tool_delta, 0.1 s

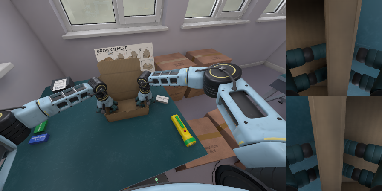R 11 528 398, 0 100 0, -97 0 -22, 8, tips 19 -13 108, 19 11 107, -19 11 107, -19 -13 107. L -219 527 345, 0 100 0, -97 0 -23, 8, tips 19 13 107, 19 -11 107, -19 -11 107, -19 13 107. Base. Head -9 47. Camera 533, 0 74 68, 100 0 0

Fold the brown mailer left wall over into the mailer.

R499500484500500499520t500488500i500511501m500511501r500488501 L499500484500500499520t500511501i500488501m500488501r500512501 B500500500
